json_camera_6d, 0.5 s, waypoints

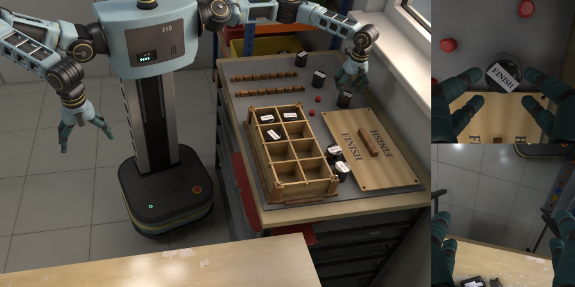R -368 -16 1074, -2 69 73, 91 -30 30, 112, tips 19 -66 131, 19 66 131, -19 66 131, -19 -66 131. L 505 -211 1438, -2 69 73, 99 -10 13, 45, tips 19 30 131, 19 -31 131, -19 -31 131, -19 31 131. Base. Camera 980, 2 -69 -72
{"right": {"position": [-0.368, -0.016, 1.074], "rotation": [-0.423, -0.663, 0.617, 0.906, -0.296, 0.303], "gripper": 0.112, "thumb": [0.019, -0.066, 0.131], "index": [0.019, 0.066, 0.131], "middle": [-0.019, 0.066, 0.131], "ring": [-0.019, -0.066, 0.131]}, "left": {"position": [0.505, -0.211, 1.438], "rotation": [-0.161, -0.719, 0.676, 0.987, -0.102, 0.128], "gripper": 0.045, "thumb": [0.019, 0.030, 0.131], "index": [0.019, -0.031, 0.131], "middle": [-0.019, -0.031, 0.131], "ring": [-0.019, 0.031, 0.131]}, "base": [0.000, 0.000, 0.000]}

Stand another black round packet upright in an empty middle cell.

{"right": {"position": [-0.368, -0.016, 1.074], "rotation": [-0.423, -0.663, 0.618, 0.906, -0.296, 0.303], "gripper": 0.112, "thumb": [0.019, -0.066, 0.131], "index": [0.019, 0.066, 0.131], "middle": [-0.019, 0.066, 0.131], "ring": [-0.019, -0.066, 0.131]}, "left": {"position": [0.505, -0.193, 1.458], "rotation": [-0.161, -0.719, 0.676, 0.987, -0.103, 0.126], "gripper": 0.045, "thumb": [0.019, 0.030, 0.131], "index": [0.019, -0.031, 0.131], "middle": [-0.019, -0.031, 0.131], "ring": [-0.019, 0.031, 0.131]}, "base": [0.000, 0.000, 0.000]}
